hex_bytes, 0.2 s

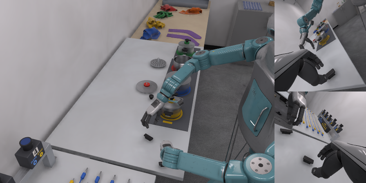R 71 868 879, -11 99 -8, -81 -13 -57, 38, tips 15 20 124, 21 73 125, 4 73 125. L 128 873 669, -1 99 15, 11 15 -98, 28, tips 15 -25 124, 21 -68 125, 4 -70 125. Base. Camera 1796, 0 60 80, 100 0 0

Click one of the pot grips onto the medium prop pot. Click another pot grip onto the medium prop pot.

84F91189E7D284F6059AB8008008008008008008008008007B477587381E80083DC168007E47F48008117F880080C7FE800800800
